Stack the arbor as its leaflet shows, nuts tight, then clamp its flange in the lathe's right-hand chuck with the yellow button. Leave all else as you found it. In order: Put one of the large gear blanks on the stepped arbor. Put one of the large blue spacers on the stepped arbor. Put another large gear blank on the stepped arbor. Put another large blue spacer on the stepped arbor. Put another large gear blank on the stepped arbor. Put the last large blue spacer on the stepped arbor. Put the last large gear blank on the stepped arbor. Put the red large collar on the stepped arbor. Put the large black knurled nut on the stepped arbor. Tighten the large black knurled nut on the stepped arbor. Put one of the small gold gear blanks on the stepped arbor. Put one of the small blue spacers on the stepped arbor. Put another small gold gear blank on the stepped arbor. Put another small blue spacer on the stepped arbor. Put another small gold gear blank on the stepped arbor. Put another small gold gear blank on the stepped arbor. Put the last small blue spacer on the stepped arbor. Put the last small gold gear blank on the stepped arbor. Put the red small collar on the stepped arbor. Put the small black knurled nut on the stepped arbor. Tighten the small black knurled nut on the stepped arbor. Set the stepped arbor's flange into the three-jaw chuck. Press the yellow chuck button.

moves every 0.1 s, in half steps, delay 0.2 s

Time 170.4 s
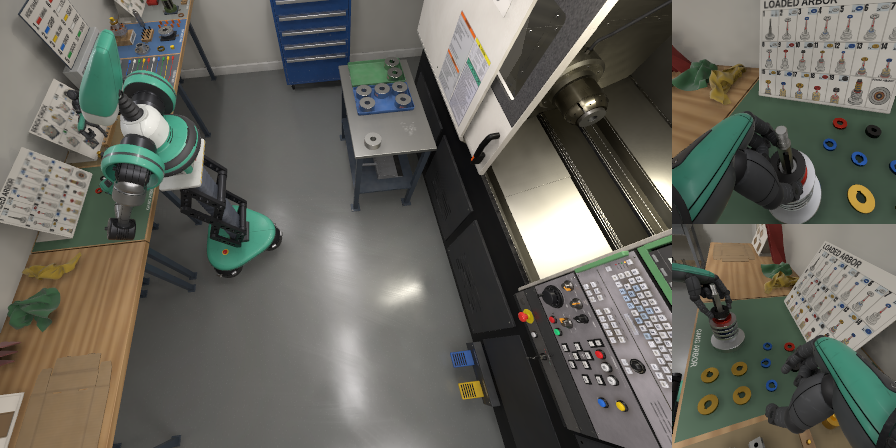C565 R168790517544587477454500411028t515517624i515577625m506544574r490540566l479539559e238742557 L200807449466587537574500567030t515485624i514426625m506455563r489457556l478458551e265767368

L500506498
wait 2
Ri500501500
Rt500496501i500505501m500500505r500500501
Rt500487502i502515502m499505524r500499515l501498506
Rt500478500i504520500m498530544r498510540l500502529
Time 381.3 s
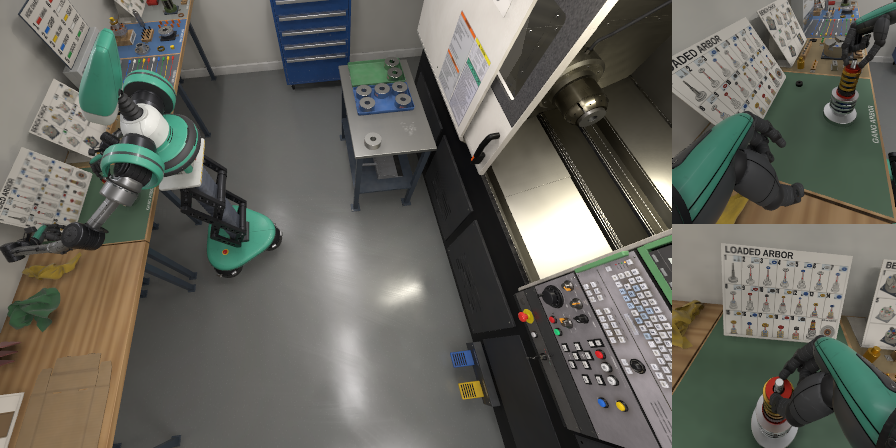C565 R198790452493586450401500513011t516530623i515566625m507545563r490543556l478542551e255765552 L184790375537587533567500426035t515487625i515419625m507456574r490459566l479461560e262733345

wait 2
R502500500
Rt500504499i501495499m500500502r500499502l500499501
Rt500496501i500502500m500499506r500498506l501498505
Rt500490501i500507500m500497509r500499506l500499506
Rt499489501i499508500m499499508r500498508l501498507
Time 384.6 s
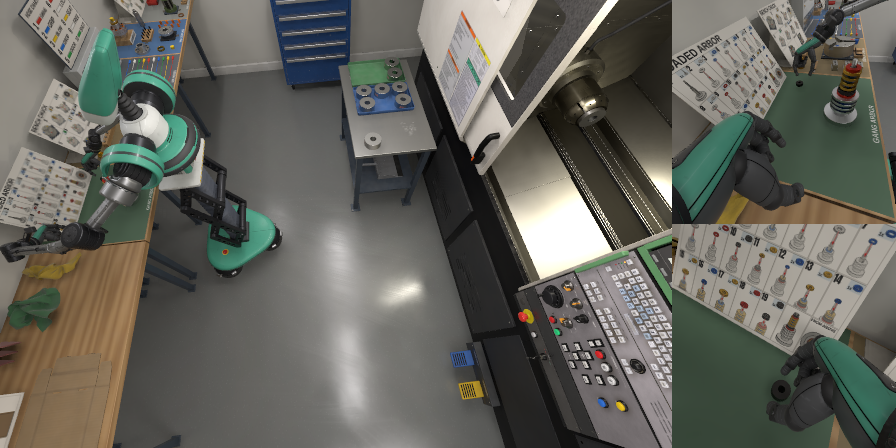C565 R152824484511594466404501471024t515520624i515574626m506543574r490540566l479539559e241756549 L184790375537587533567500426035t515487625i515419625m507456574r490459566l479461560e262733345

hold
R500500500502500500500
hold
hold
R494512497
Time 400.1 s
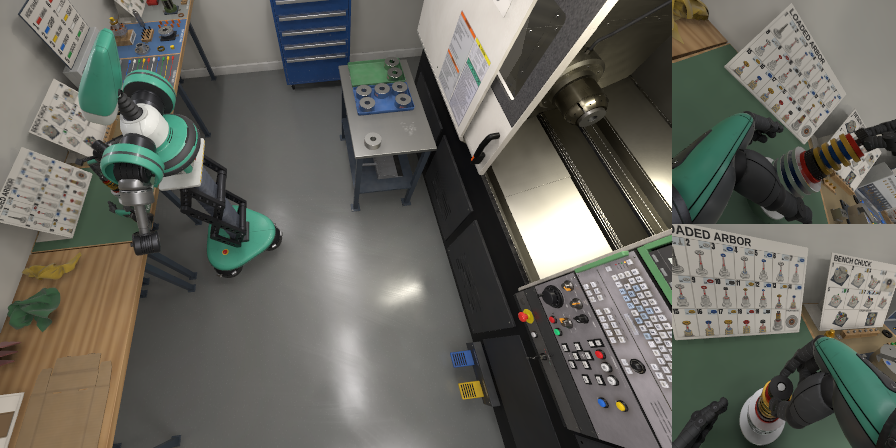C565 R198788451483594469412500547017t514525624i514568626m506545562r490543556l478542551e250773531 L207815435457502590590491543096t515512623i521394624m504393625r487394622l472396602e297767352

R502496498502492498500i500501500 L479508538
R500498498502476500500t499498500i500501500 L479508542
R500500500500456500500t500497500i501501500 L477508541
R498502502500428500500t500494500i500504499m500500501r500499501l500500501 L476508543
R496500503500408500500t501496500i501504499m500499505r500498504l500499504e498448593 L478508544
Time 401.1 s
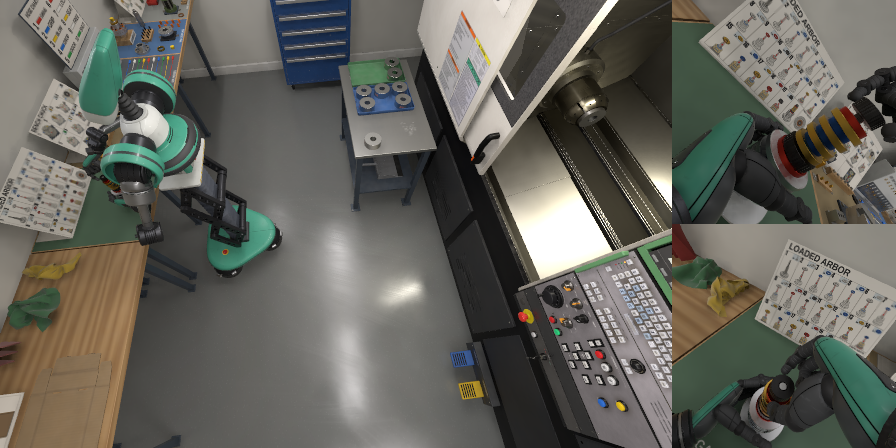C565 R199788451511594468404501471025t515520624i515575625m506543568r490541559l478540554e248760552 L198818453457502590590491543096t515512623i521394624m504393625r487394622l472396602e290777367

R495500493496394500500r500499503l500500502 L500498498500502500500
R497500494498394500500r500500502l500500502
R499500492498394500500r500500502
R501500492498394500500 L500500500
R501500492498394500500l501500501
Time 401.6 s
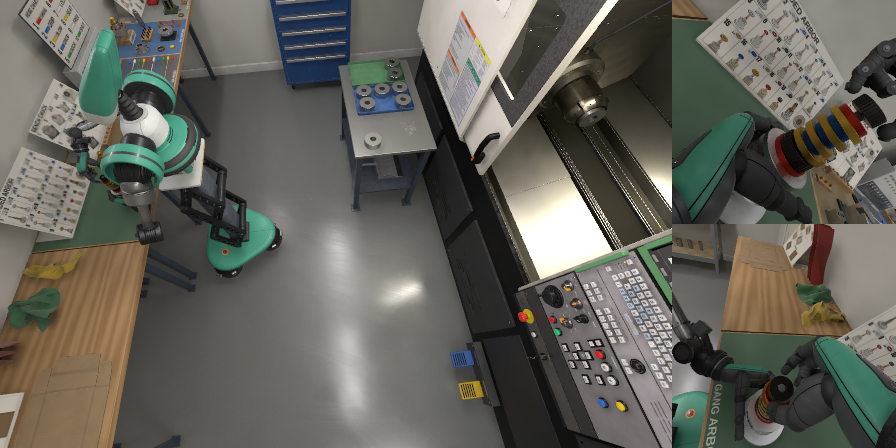C565 R198788451534594492475501403025t515519624i515575625m506543574r490540565l478540558e236754544 L197818454458502591590491542096t515512623i521394624m504393625r487394622l472396602e290777368

R503500492500394502500
R505500493500398502500e458454388
R505500495502414500500l500499501e469448409
R502498496502438500500e478450437
R502498500502466502500
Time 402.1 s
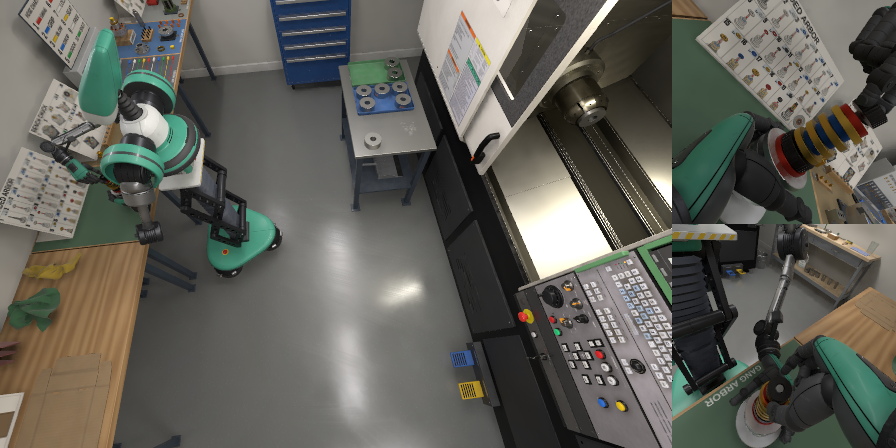C565 R198788450529594518556499417025t515519624i515575625m506543574r490540566l479540559e223746517 L197818454458502591590491542096t515512623i521394624m504393625r487394622l472396602e290777368

hold
R500502502500498500500
hold
R500500500
hold
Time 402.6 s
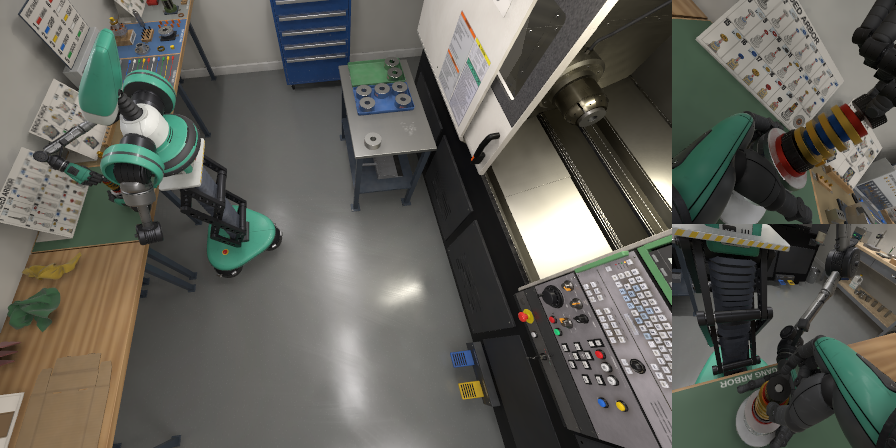C565 R198788450520594528583500444025t515519624i515575625m506543574r490540566l479539560e221740508 L197818454458502591590491542096t515512623i521394624m504393625r487394622l472396602e290777368

hold
R500494504500502502500t500505500i500495500 L500500500500498500500t500490501i500505501m500506500r500505499l501504502
R499488508500504502500i500491500e492486515 L500500498t500484501i500511501m500512500r500511499l501508504
Ri500496500e494482515 Lt500484501i500512501m500513500r500511499
R498496502500508500500t500499500i500496500 Lt500487500i500512500m500512500r500512500l500506503
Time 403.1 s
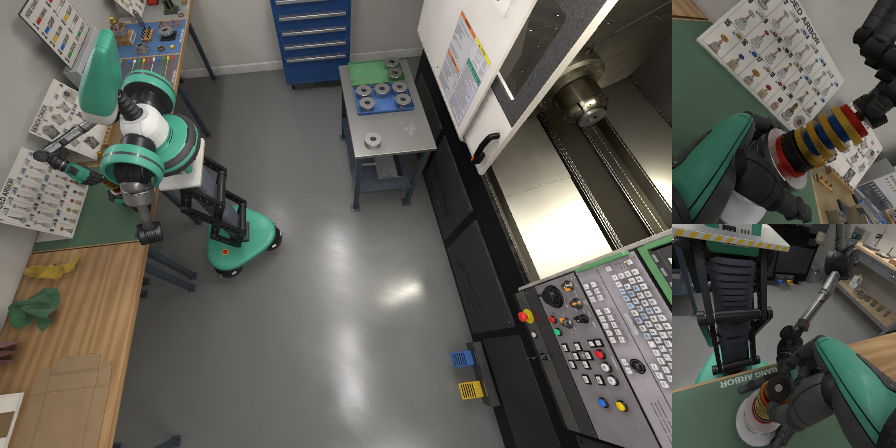C565 R198787451519594528582500443022t515521624i515573625m506543574r490540566l479539560e220740509 L197818454457502590590491543096t515507624i521397625m504396625r487397622l472398603e290777368

R498498502500524500500t500503499 Lt500494500i500511500m500512500r500512500l500506503
R498500502500544500500t501510498i501490498m500500498r500500498l500501498 Li500499500m500499500r500505500l500506502
R497500506500572500500t502516497i502484496m500500497r500500497l501500497 Lt500491500i500499500m500498500r500502500
R497502506500594500500t502516496i502483495m500500497l501501497 Lt501483500i500502501m500498500r500502500l500501500
R497500508498604500500t502517496i502483495m500500497r500500497l501501497 Lt501481500i500506501m500502500l500500501
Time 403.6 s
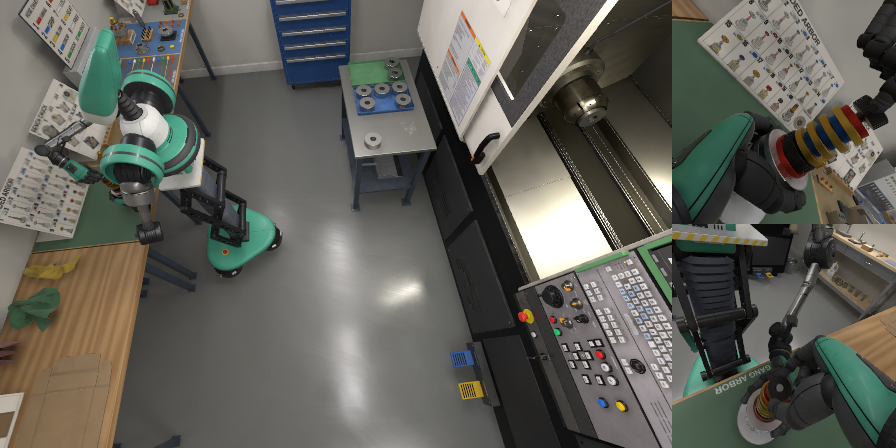C565 R198786451525594523567501426017t514524624i515568625m506543573r490540565l478539559e220739516 L197818453457502590590491543070t515495624i521410626m504410625r487409621l472408608e290777368

R499500508498606500500m500500497r500500497 Lt502481499i500508500m500505500
R499500508498606500500m500500497l500500498e552506613 Li500508500m500505500l501505501
R501500508498604500500m500500497r500500497l500500498e554492603
R503500508498602500500 Ll501501500
R505500507498602500500m500500497r500501497l500501498e553510561 Lr500504501l501496499
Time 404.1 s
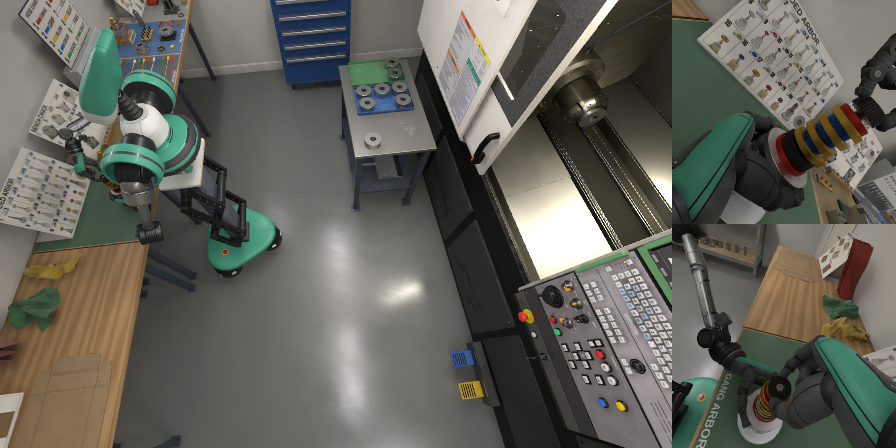C565 R198787451533594498491501400016t514525624i515568625m506543568r490540561l479540555e230744544 L197818454457502590590491543065t514491624i521411626m504410625r487407621l472410609e290777368

R507502505498602498500e559548532
R508502503498604498500e550562506
R508502501500604500500t502515496m500501498r499501498l500501498e532560484
R508502501500606500500e515560460 L500498498500500498500
R506502499500608500500e503566432
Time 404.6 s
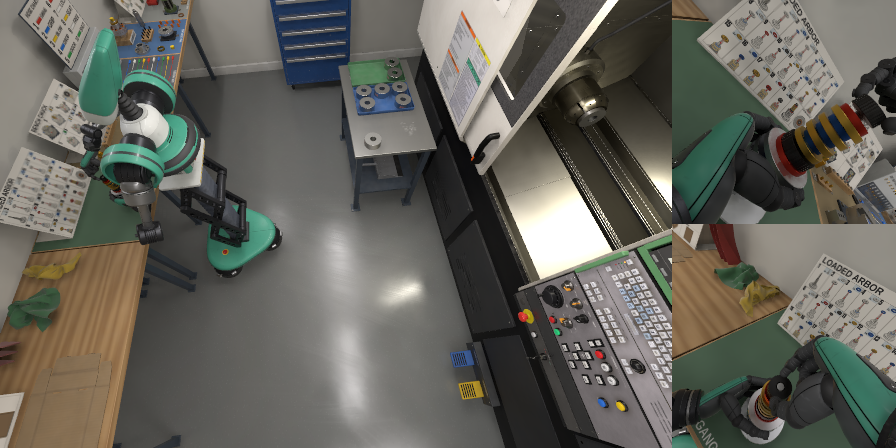C565 R198787452516594470411501454015t514526624i515569625m506543565r491541558l479541553e243750557 L197818454457502590590491543065t514491624i521412626m504411625r487408622l472410609e290777368

R506502497502606500500 Lr500502500l502500500
R506502497502588500500m500501499r500502499
R504502497502566500500
R504502499502538498500
R502502498
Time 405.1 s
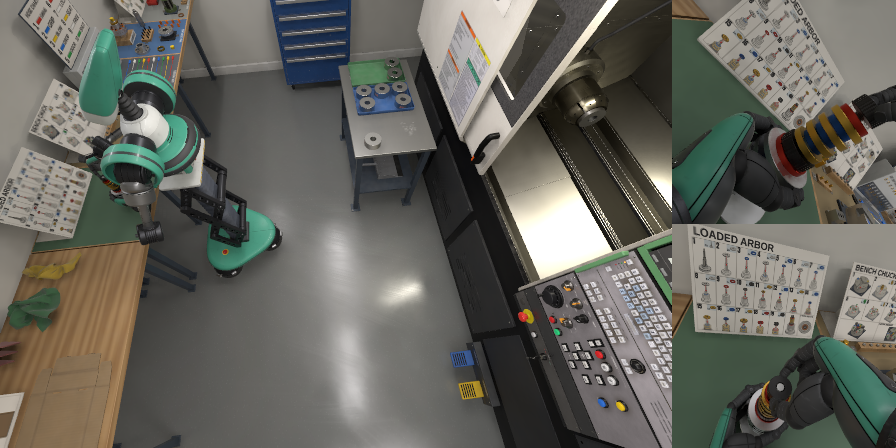C565 R198787452487594467407500536016t514526624i515569625m506545563r490543556l478542551e245765541 L197818454457502590590491543065t514491624i521412626m504411625r487407622l472410609e290777368

hold
R502502498502500500500
hold
hold
R500504500500498498500t503512498i502486497
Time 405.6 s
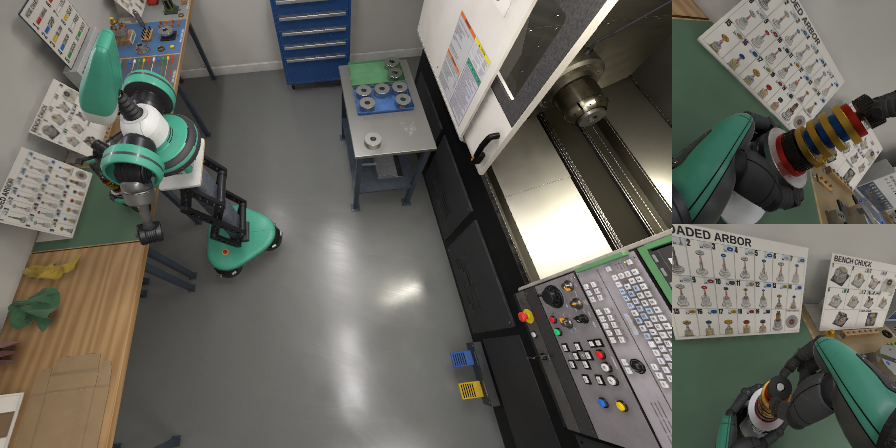C565 R198787452483594470412500547017t514526624i515569625m506545562r490543555l478542551e244768534 L197818454457502590590491543065t514490624i521412626m504411625r487407622l472410609e290777368

R500506500t501505499i501495499
R500506500500496498500t500499500i500501500
R500504498502492498500
R500504500502476500500t500498500i500502500e498484530
R498500500500456500500t500498500i500502500
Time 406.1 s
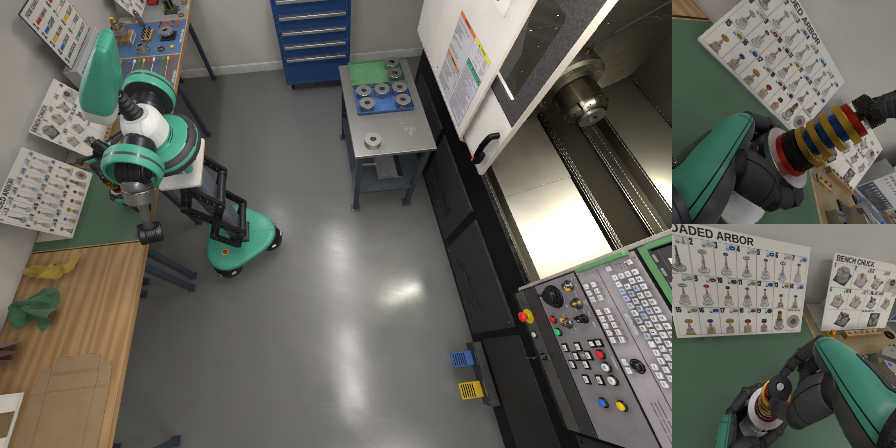C565 R198787452485594469411500545018t515525624i515570625m506545562r490543555l478542551e245768535 L197818454457502590590491543065t514490624i521411626m504411625r487407622l472410609e290777368

R496498501500428500500t500497500i500502500
R496496501498408500500i500502500
R496498501498396502500t500498500m500499504r500499502l500499501
R494496501498394502500t500498500m500499506r500498506l501498505 Lt504483499m500503500l503499500
R492494499498398502500r500498504l500499504
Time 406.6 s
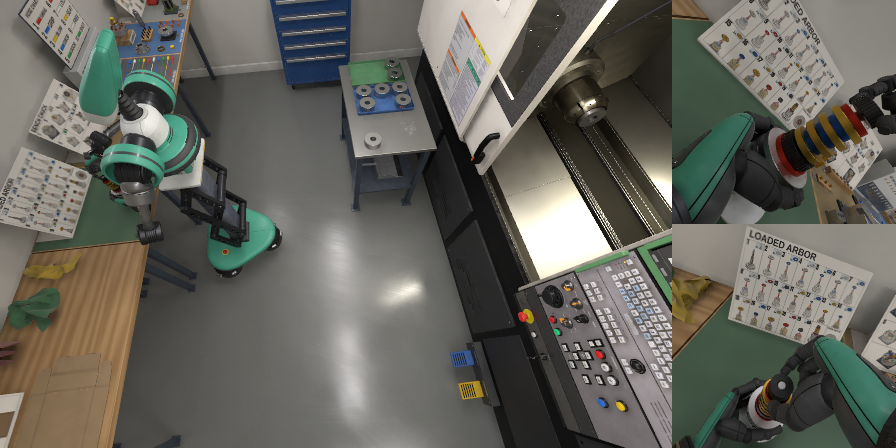C565 R198788452501594467400501499023t514522624i515573625m506545562r490543555l478542551e245760549 L197818454457502590590491543065t514490624i521412626m504411625r487407622l472410609e290777368

R492494497498400500500m500500506l500499503
R493496495496400500500m500500505r500498504l501498503
R493496495496400500500m500499505l501498503
R495496493498398500500
R499496492498396500500m500500502r500500502l500500502
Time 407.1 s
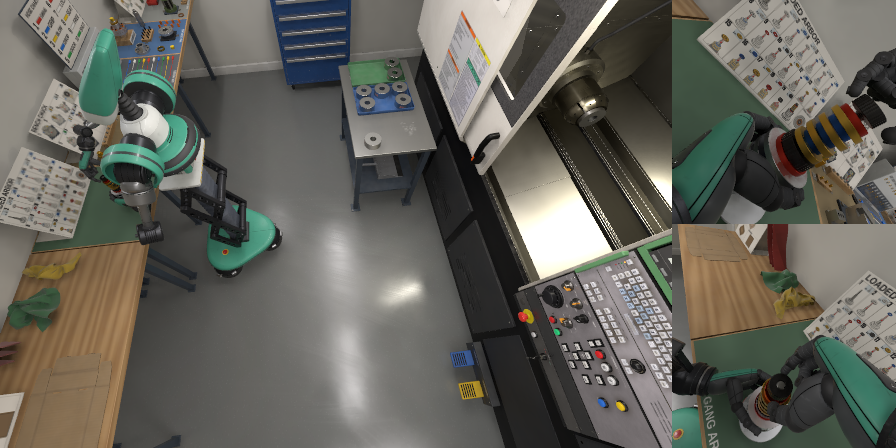C565 R198788452530594483446501416024t514520624i515574625m506544572r490540562l479539556e240749554 L197818454457502590590491543065t514491624i521412626m504410625r488407622l472410609e290777368

R501496490498394500500r500500502
R501498490500394500500
R503498492500394502500r500501501l500501501
R505498493500396502500r500501501
R505498495500412500500e472462400
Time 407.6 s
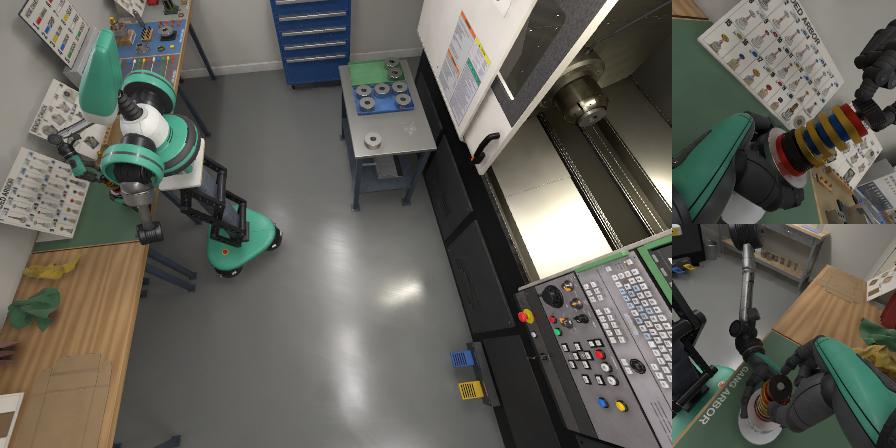C565 R197787451533594512535500407024t514520624i515574625m506544574r490540565l479538559e226747531 L197818454457502590590491543065t514491624i521412626m504410625r488407622l472410609e290777368

R502498496502432500500e479458425
R500498500502460502500
hold
R502500500
hold
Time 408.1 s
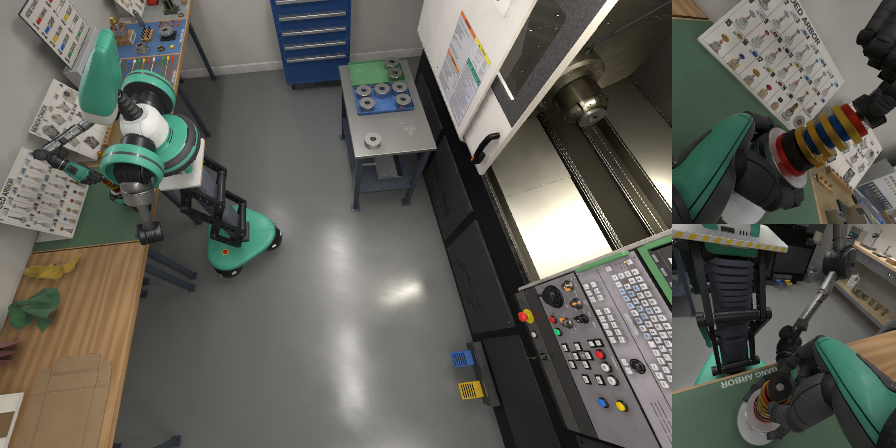C565 R197787451520594528581499442024t514520624i515574625m506544574r490540566l478539560e220739510 L197818454457502590590491543065t514491624i521412626m504410625r488407622l472410609e290777368

Rt501501501i500498500
R500498498t501504501i500495500e498492502
R500496500500502500500e495488505
R500494500500504500500t500505500i500495500e495488505
R500496500500506500500t500506500i500495500e497492508
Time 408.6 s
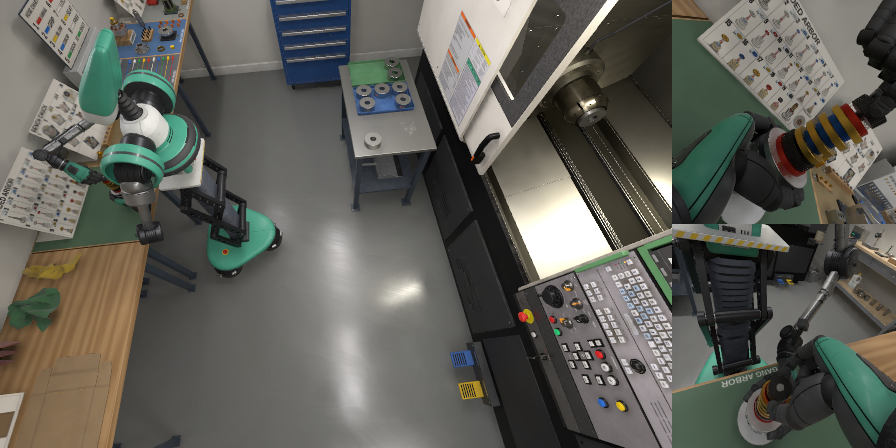C565 R198787451520594528582500443021t515522625i515571625m506544574r490540566l478539560e220739510 L197818454457502590590491543065t514491624i521412626m504410625r488407622l472410609e290777368

R500498500500520500500t500506499i500495499e499498522 Lt505483498i499507500l502498499
R500500502500540500500t501512497i501489497m500500497r500500497l501500498
R498502504500566500500t502518495i502483495
R497502506500588500500m500500497r500500497l501500497
R497500508500602500500t502519495i502483495m500500497r500500497l501500497
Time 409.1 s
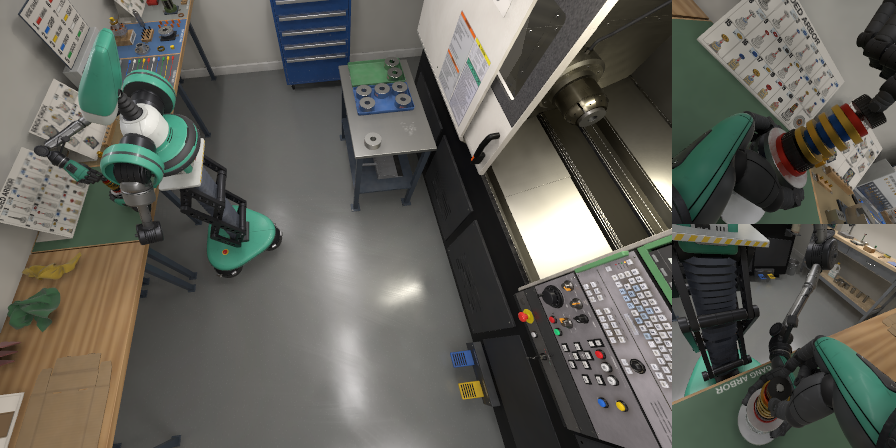C565 R198786451525594524569500427017t514524625i515569625m506544573r490541565l479539559e220738515 L197818454457502590590491543065t514490624i521412626m504411626r488407622l472410609e290777368

R499500508500606500500t502518495m500500497r500500497
R499502508500606500500m500500497r500500497l500500498
R499502508498604500500m500500497r500500497l500500498
R501502506498604500500
R505502505500602500500m500500497r500501497l500501498e552506567 Lt505484499
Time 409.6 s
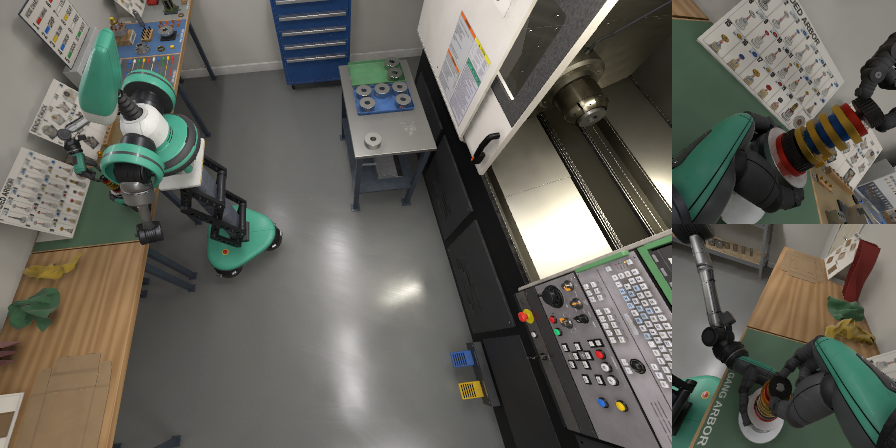C565 R198787452534594496486501401016t515526624i515569625m506544568r490540560l479539555e229743543 L197818454457502590590491543064t514490624i521412626m504411626r488407622l472410609e290777368

R507502505500600500500e556542537
R508502503500602500500m500500497l500501498e553562513
R506504503500604500500e537562491
R506504501502606500500t503516496m500501498r499501499l500501499
R506504501502606500500
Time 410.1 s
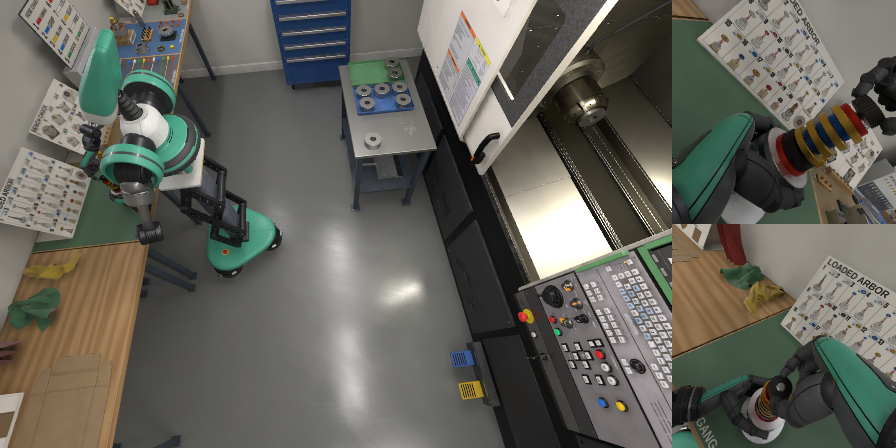C565 R198787452518594471413501450015t514526624i515570625m507544564r490541557l479540552e242749557 L197818454457502590590491543065t515490624i521412625m504411626r488407622l472410609e290777368

R506504499502606498500
R506504499502592498500r500501499l500501499e489552410
R504504497502572498500
R504504499504544500500
hold
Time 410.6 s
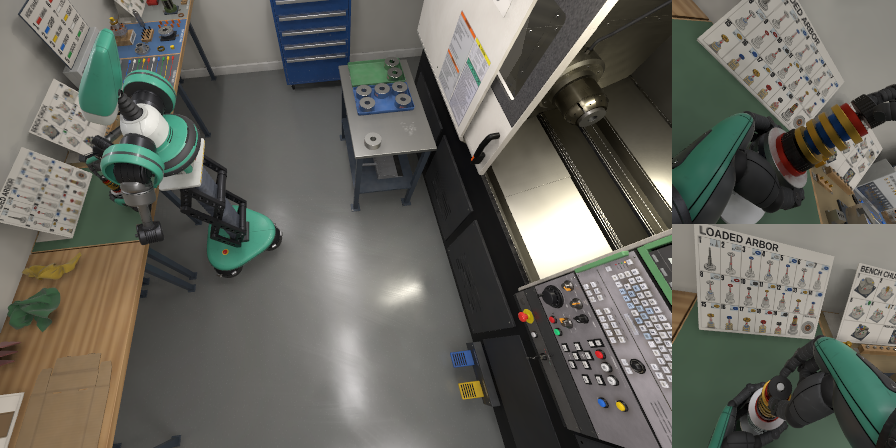C565 R198787452488594467406500534016t515526624i515569625m507545563r490542556l478542551e244764542 L197818454457502590590491543065t515490624i521412625m504411626r488407622l472410609e290777368

R502504500502504498500
hold
Rt501516496i502484496
R500506500t501507499i501493499
R500508500502498498500t500499500i500501500
R500510500502496496500t500499500
R500508500502494498500t500499500i500502500
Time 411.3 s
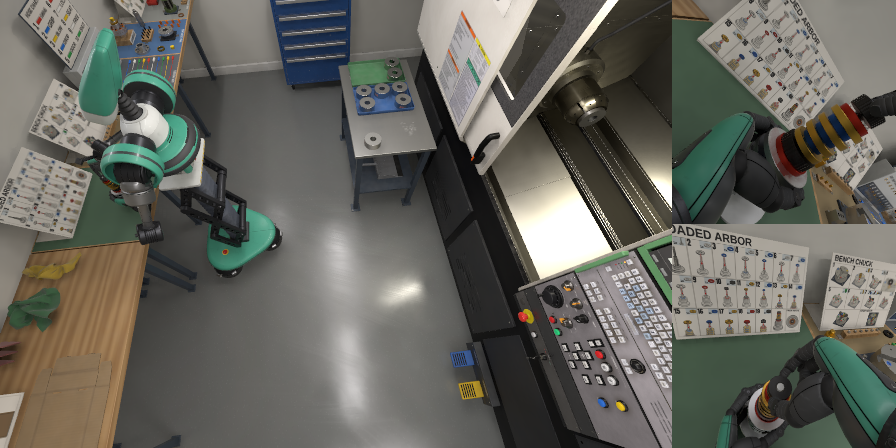C565 R198787452484594469411500546016t515526624i515569625m507545563r490543556l478542551e244767535 L197818454457502590590491543065t515490624i521412625m504411626r488407622l472410609e290777368

R500502500502482500500t500498500i500502500
R500498500500462500500t500497500i500504500
R498498502500436500500
R496498501500412500500t500497500i500501500m500499504r500500503l500498503e505444587
R496498501498398500500m500499506r500499504
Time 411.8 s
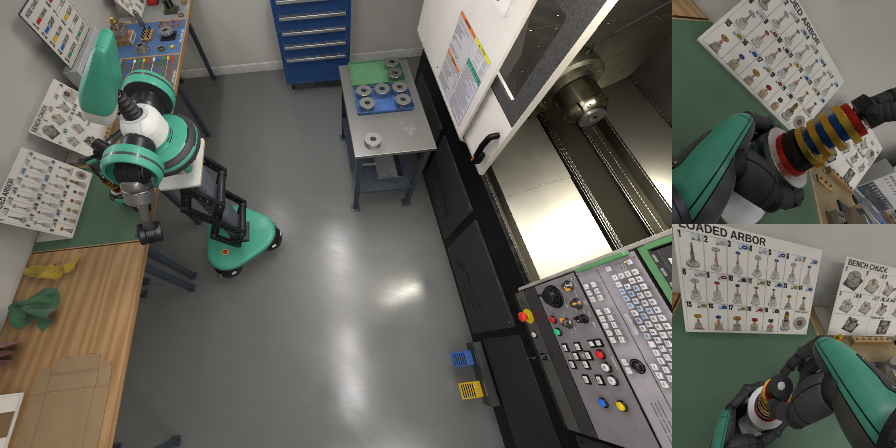C565 R198789452489594468406500533022t516522625i515572625m507545563r490543556l478542551e244765540 L197818454457502590590491543065t515490624i521412625m504411626r488407622l472410609e290777368

R494496501498396500500r500498507l501498506
R494494499498396500500i500501500m500500506
R492494497498398500500m500500505r500500504
R492494497496400500500m500500504r500500502l500500502
R493496495496402500500m500500503r500500502l500500502
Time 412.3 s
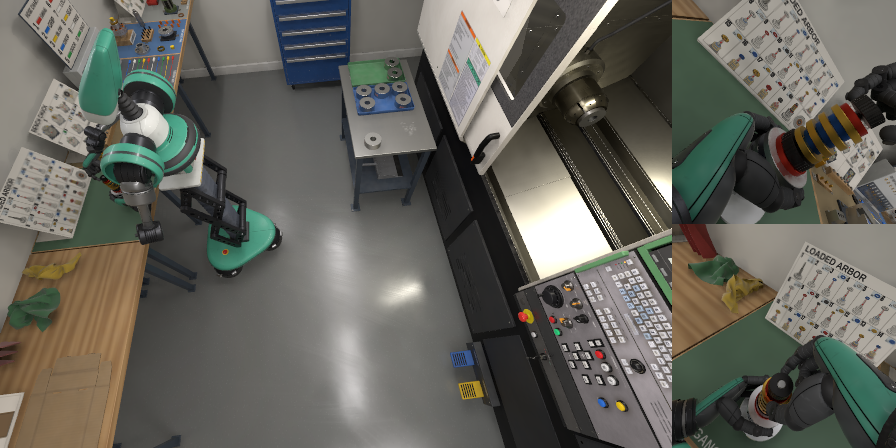C565 R198789452518594473413502451024t515519625i515574625m507544569r490541562l478540556e243751556 L197818454457502590590491543065t515490624i521412625m504411626r488407622l472410609e290777368

R495496493496400500500
R497496492498396500500r500500502
R499496490498394500500l501500501
R503498490498394500500
R503498492498394500500
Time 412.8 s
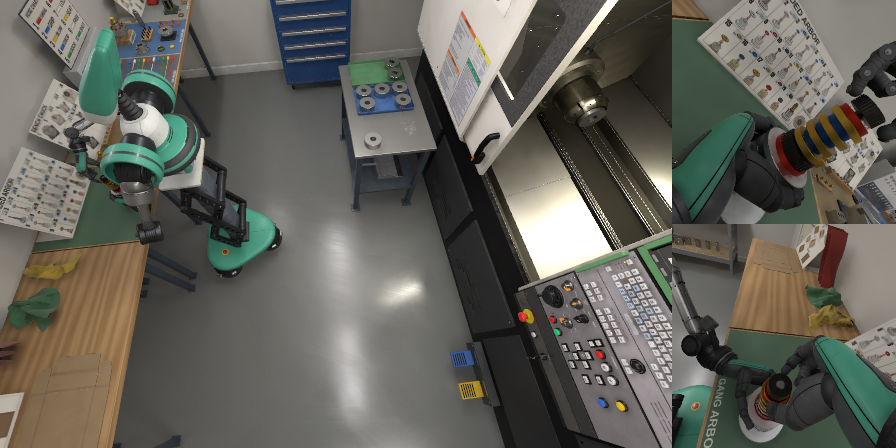C565 R197788452535594496484501401025t515519625i515575625m507544574r490541565l478540559e232747545 L197818454457502590590491543065t515490624i521412625m504411626r488407622l472410609e290777368

R505496493500394500500
R505496493500406500500r500499500
R505498495502426500500e478462417
R502498498502452500500
R500498500502478502500
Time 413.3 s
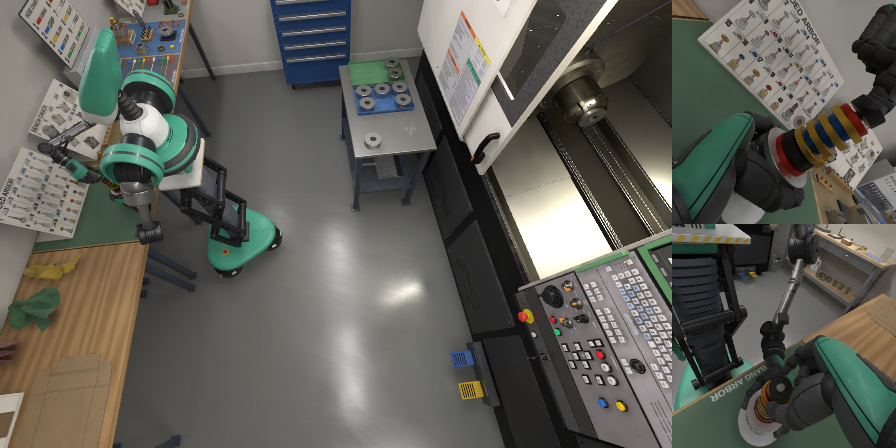C565 R198787451528594521563499422025t515519625i515575625m507544574r490541566l479539559e222743516 L197818454457502590590491543065t515490624i521412625m504411626r488407622l472410609e290777368

hold
hold
R500498500t500503500i500498500e497490506
R500498500500504502500t500506500i500495500e495486511 Le494496497
R498498502e497488512
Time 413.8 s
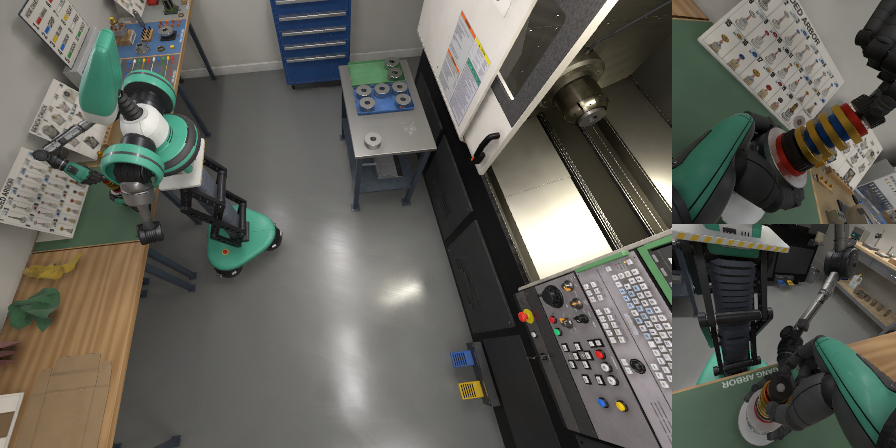C565 R198787451520594529582500443025t515519625i515575625m507544574r490540566l479539559e220739509 L197818454457502590590491543065t515490624i521412625m504411626r488407622l472410609e290777368

R500498502500508500500t500505500i500496500e499492512
R500500502500524500500t500502500i500499500e500502528
R498500502500544500500t500506499i501494499m500500499r500500499
R498502504500570500500t501512497i502487497m500500497r500500497l500500497
R497500506500592500500t501517495i502483495
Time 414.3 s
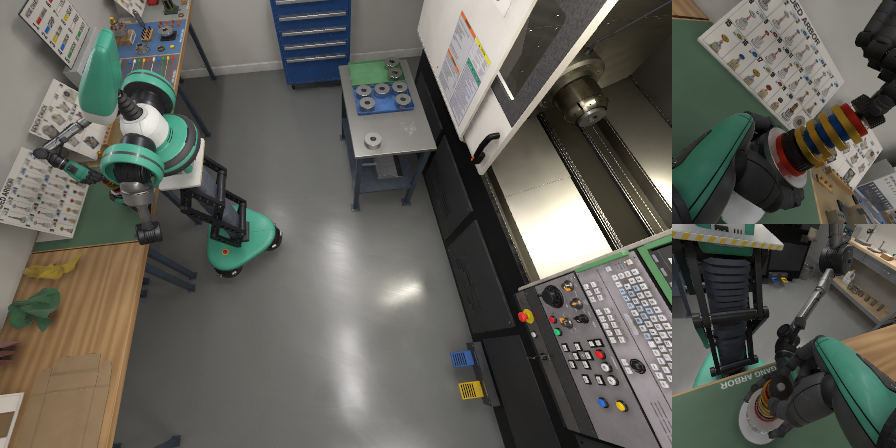C565 R197787451521594528579500439018t515525625i515571625m507544574r490540566l479539559e219737513 L197818454457502590590491543065t514490624i521412625m504411626r488407622l472410609e289777368

R497500508498604500500t502516495m500500497r500500497
R499500508498606500500t502517496i501483496m500500497r500500497l501500498
R499500508498606500500t502516496m500500497r500500497l501501498
R499500506500606500500m500500497r500500497l501501498
R501500506500602500500m500500497r500500497l500500498
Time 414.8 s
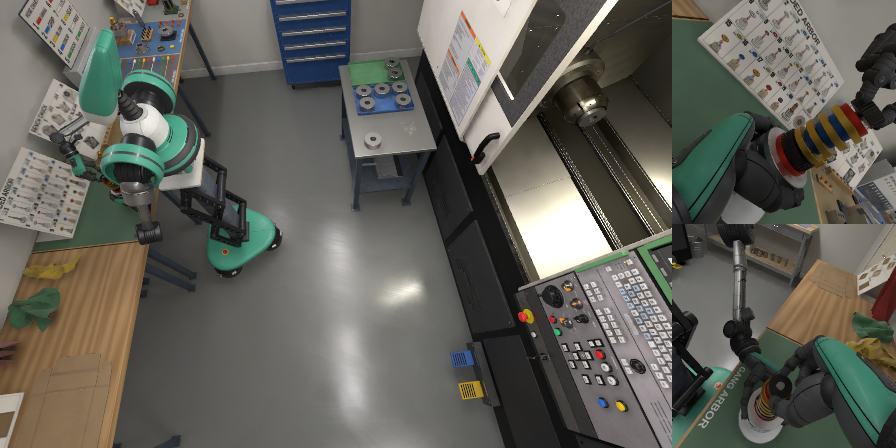C565 R198787452534594504510501401015t515527624i516570625m507544570r490540562l479540556e227742539 L197818454457502590590491543064t515490624i521412625m504411626r488407622l472410609e289777368

R503500504500598500500e547500562
R505502505500596500500m500500497r500501497l500500498e552534539
R505502505500598500500e547554514
R506502503500600500500
R506502501500604500500m500501498r499501499l500501499
